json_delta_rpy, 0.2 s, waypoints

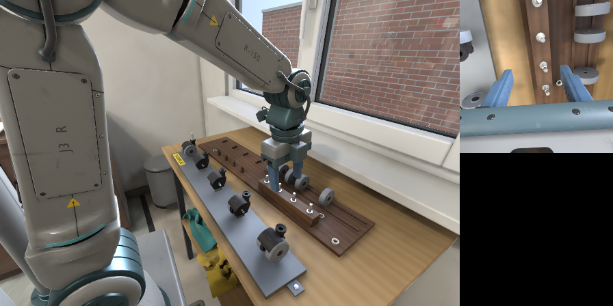R 462 61 105, 13 1 -99, 98 11 13, 64. Camera 161 -264 407, 37 80 -47, 90 -43 -3

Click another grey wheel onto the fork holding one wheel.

{"arm": {"position": {"x": 50.0, "y": -21.4, "z": -8.1}, "rotation": {"roll": 0.1, "pitch": -0.5, "yaw": 0.7}}}
